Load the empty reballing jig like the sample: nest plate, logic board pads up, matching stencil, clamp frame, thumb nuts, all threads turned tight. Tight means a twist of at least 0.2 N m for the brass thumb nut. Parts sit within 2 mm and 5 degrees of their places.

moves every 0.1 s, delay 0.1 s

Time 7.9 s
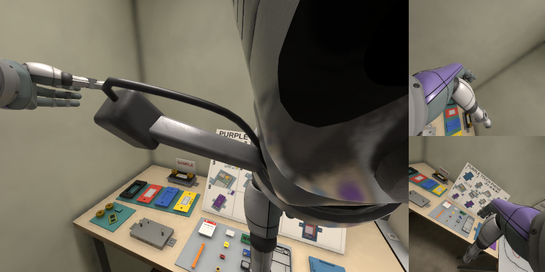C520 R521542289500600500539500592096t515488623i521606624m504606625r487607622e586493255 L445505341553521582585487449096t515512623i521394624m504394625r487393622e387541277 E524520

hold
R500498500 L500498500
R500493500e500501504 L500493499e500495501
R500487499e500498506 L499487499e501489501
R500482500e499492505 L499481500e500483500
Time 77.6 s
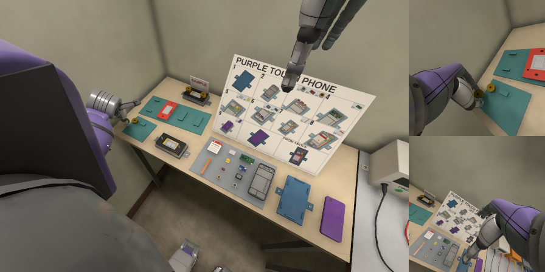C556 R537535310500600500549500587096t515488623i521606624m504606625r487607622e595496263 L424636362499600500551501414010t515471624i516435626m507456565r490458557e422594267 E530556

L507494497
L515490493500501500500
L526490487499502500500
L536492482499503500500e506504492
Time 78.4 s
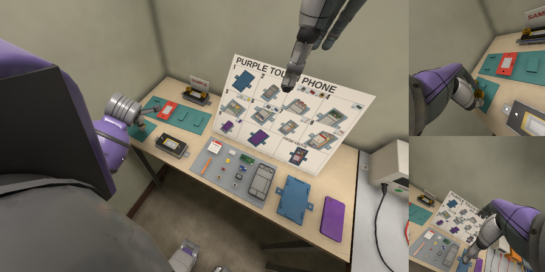C556 R537535310500600500549500587096t515488623i521606624m504606625r487607622e595496263 L446631352499600500546501411010t515471624i516435626m507456563r490458557e428598262 E530556

L549500476500504500500
L548500476500504499500e519507492
L543503479499504499500
L534505484500503499500
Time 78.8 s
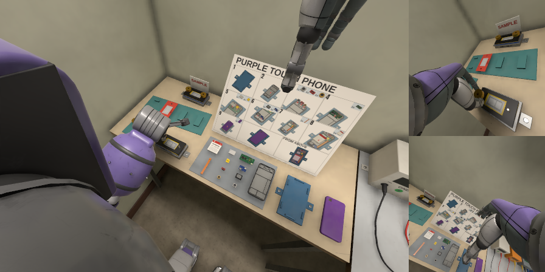C556 R537535310500600500549500587096t515488623i521606624m504606625r487607622e595496263 L470631340500600500539500408010t515471624i516435626m507456563r490458557e439602257 E530556

L525506488500503499500
L516506492e501500501
L508504496e496499504
hold
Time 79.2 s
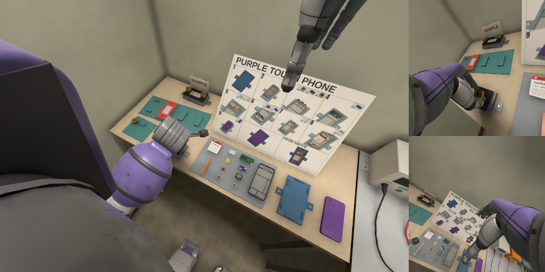C556 R537535310500600500549500587096t515488623i521606624m504606625r487607622e595496263 L479633336500600500537500407010t515471624i516435626m507456563r490458557e441603256 E530556

Lt504483495m500499500r500499499
hold
hold
L500501499
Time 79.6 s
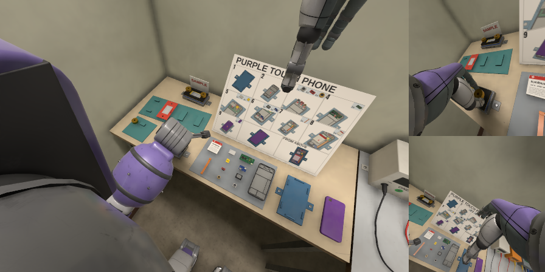C556 R537535310500600500549500587096t515488623i521606624m504606625r487607622e595496263 L480633336500600500536500407011t516471624i516435626m507455563r490457556e441603256 E530556

L499502499500500501500
L499503499
L500503500
L500504500
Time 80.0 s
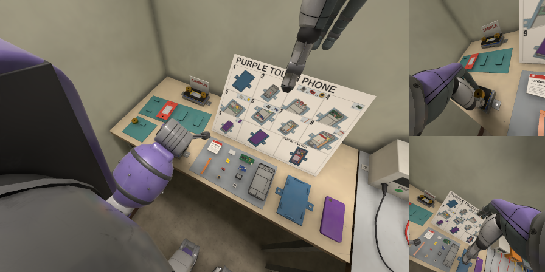C556 R537535310500600500549500587096t515488623i521606624m504606625r487607622e595496263 L479634335500600500536500407011t517471624i516435626m507455563r490457556e441603256 E530556

L500504500
L500504500
L500503500
hold
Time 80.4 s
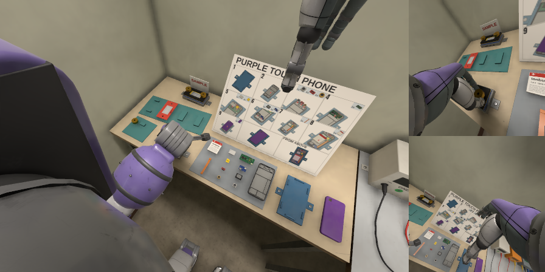C556 R537535310500600500549500587096t515488623i521606624m504606625r487607622e595496263 L479636335500600500536500407011t517471624i516435626m507455563r490457556e441603255 E530556

hold
hold
L501501501500525500500t501483495
L502501501500549499500e433473514
